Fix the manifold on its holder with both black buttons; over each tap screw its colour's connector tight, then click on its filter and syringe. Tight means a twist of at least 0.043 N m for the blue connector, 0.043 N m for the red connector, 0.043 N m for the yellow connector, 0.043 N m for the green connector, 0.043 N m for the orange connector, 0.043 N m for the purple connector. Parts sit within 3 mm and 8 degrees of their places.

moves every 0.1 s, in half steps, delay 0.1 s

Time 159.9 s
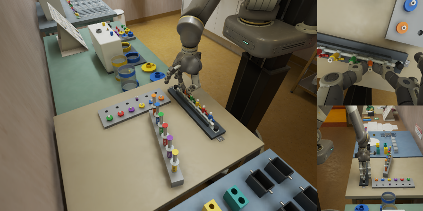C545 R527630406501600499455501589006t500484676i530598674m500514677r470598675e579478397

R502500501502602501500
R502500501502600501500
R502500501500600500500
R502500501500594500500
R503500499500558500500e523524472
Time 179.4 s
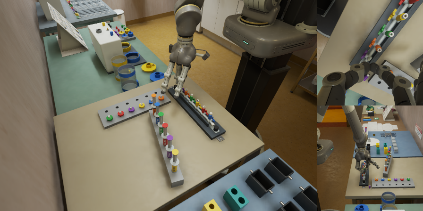C545 R522625414497600496450495414000t500488676i530614666m500508678r470611667e563467430

Rt500449509i500505496m500554508r500509493
Rt500433502i500505496m500564503r500511491
Rt500443497i500505496m500560494r500509492
Rt500461492i500505496m500535492
Rt500478493i500505496m500519494
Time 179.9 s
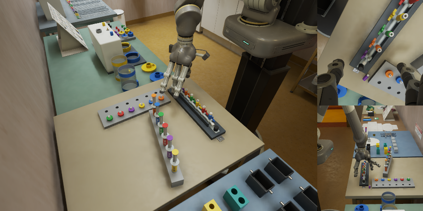C545 R522625414497600496450495414143t500418681i530618663m500584681r470623658e563467430

Rt500488495i500505496m500507497
Rt500493496i500505496m500502498
Rt500497498
hold
Ri500502498m500501500
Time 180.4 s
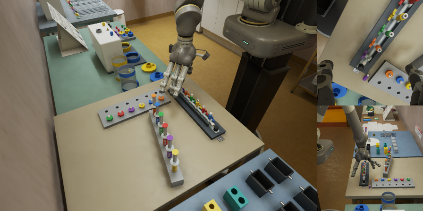C545 R522625414497600496450495414152t500407676i530623659m500590678r470624657e563467430

Rt500501500
Rt500501500
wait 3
Rt500501500i500502498m500499500
R497496501500498500500t500510500m500491500
R496492502501494498500t500512500m500488500
R495490504501494498500t500511500m500489500
R492492504501494498500t500509499m500490499
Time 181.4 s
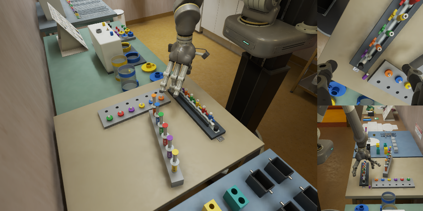C545 R522624415498600497452496412139t500418676i530622659m500580679r470624657e564466431

R492492504502492497500t500507500m500489500
R492494504502492497500t500506500m500489500
R487494506502490497500t500506500m500489500
R486496507501486496500t500507500m500489500
R486496507501484496500t500508500m500489500
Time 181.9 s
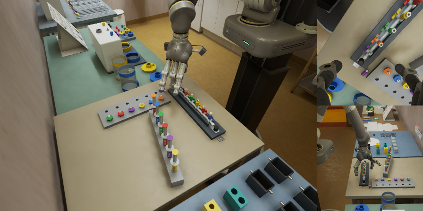C545 R519622416502600498461499408110t500429676i530622659m500562678r470624657e563466432

R484496506503484495500t500508500m500489500
R484496506502484494500t500508500m500489500
R480498508502482494500t500509500m500488500
R479498510503480492500t500509500m500488500
R477500509503478492500t500509500m500488500
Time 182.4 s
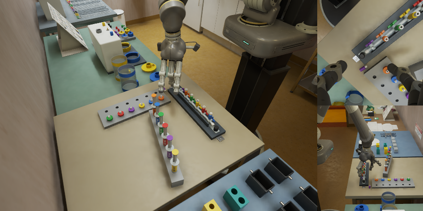C545 R514621418507600500476502403085t500439676i530622659m500547678r470624657e559468433

R477500509500478493500t500509500m500488500
R480500508500480493500t500509500m500495500
R481500511500480493500t500510500m500494500
R480502508500480493500t500511500
R480502508500482493500t500512499
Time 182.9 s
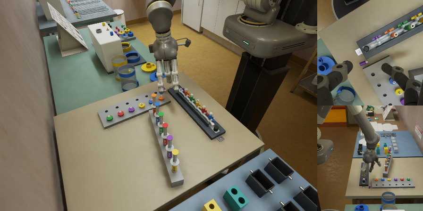C545 R508621421515599503499503400057t500453677i530622659m500533678r470624657e552472434

R480502508500482493500t500512500
R482504510500482493500t500503499i500502498m500495499r500500501
R483506508502484494500t500507498i500499500m500486496r500497503
R484506506501486496500t500502499i500503497m500499499r500500501
R485508505499486494500t500508499i500502498m500494498r500497503
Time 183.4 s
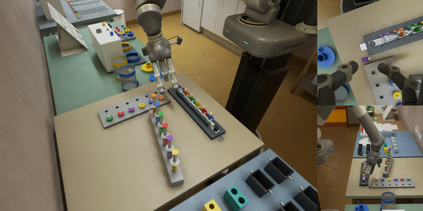C545 R503623423520598507516503401037t500464675i530619662m500524676r470623658e546476435

R487508506499486494500t500502501i500505496m500508502r500501499
R487508508499486494500i500505496r500501499
R488510507499490494500
R491512503499492497500i500503497r500503497
R492514502499492497500
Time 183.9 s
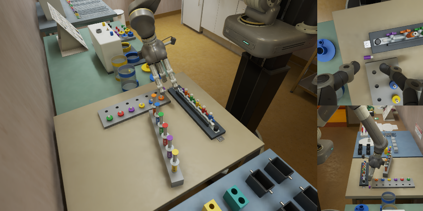C545 R500625425524597508527501404042t500466676i530624658m500531678r470623659e541480436

R493514503499494497500i500501499
R495512504499496497500r500503497
R496508502498496499500
R497508501500496500500r500504496
R500508500
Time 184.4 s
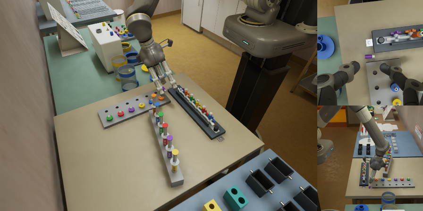C545 R498628426526596509532500405042t500466676i530625657m500531678r470622659e537483436

R500508500
R499508502
hold
hold
hold
R504514501
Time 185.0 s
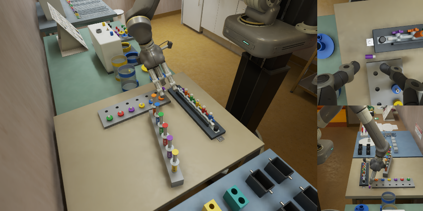C545 R498630426526596509532500405042t500466676i530625657m500531678r470622659e537484435

R508528503
R512540503498498499500
R514544504
R511540505
R508534503
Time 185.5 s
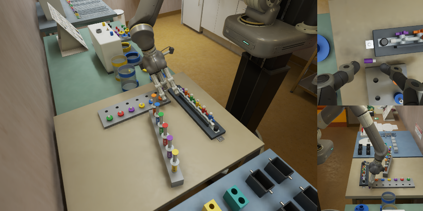C545 R501638426526596509533499406042t500466676i530625657m500531678r470622659e533488435

R506526502
R506516502
R503506502
R500502500
hold
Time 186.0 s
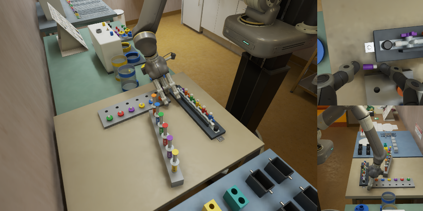C545 R502644427526596509533499406042t500466676i530625657m500531678r470622659e530491434

hold
Rt500504500m500496500r500503498
Rt500505500m500495500
Rt500505500m500495500
Rt500505500m500495500
Rt500505500m500495500
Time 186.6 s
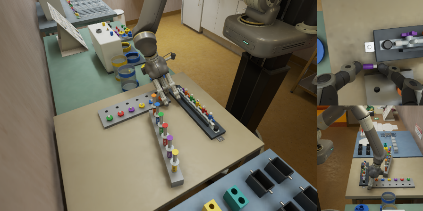C545 R502644427526596509533500406032t500470676i530625657m500526678r470624657e530491434

Rt500505500m500495500
Rt500505500m500495500
Rt500501499m500498499
Rt500504498i500496503m500493497r500496503
Rt500507498i500493506m500489496r500493506
R502498501t500507498i500493506r500492506
R502484501i500492506r500492506e512490493
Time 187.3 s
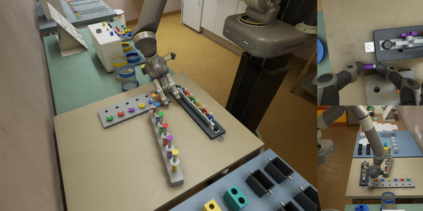C545 R502644427526596509533499406025t500474675i530621660m500522677r470621660e530491434

R500466500t500503499i500492506m500495499r500492506e520478494
R499442497t500504499i500492506m500495498r500492505e531464504
R499424497t500502500i500492505m500496499r500492505e541454510
R496404492502506501500r500493505e552448512
R492390483502512501500t500502500m500495499r500495503e559446512
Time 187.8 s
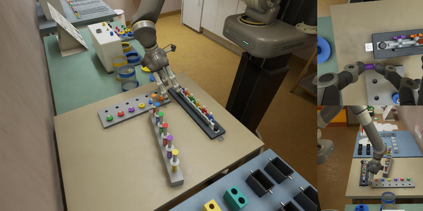C545 R502629426526596508532500405019t500477675i530608670m500519677r470608669e541480436

R485388468502518501500t500503499i500495503m500494498r500494503
R475396450501528503500t500504499i500493504m500493498r500493503
R466422432502538504500t500505498i500492504m500492497r500494503
R461448422501546506500t500506498m500491496r500495503
R458474415499550504500i500495502r500496502
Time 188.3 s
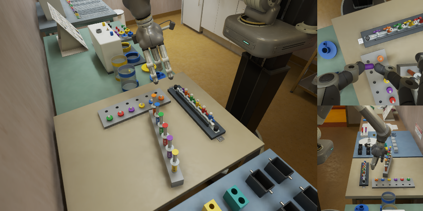C545 R497604416523597504511501401018t500477675i530600674m500519677r470599674e551472436

R458492415499550504500m500489496r500497502
R458502415499548504500
R458502415498548503500
R458500415496550502500
R458500415496550502500
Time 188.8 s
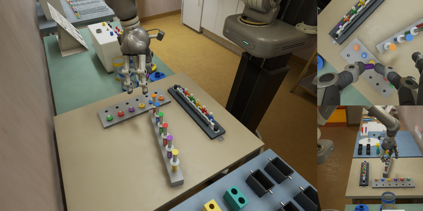C545 R484601389519598493460501409017t500478675i530596676m500518677r470595676e546479425

R459502416494550501500
R459502416496550499500
R458506415496548499500
R458518415494548498500
R460544419492546497500
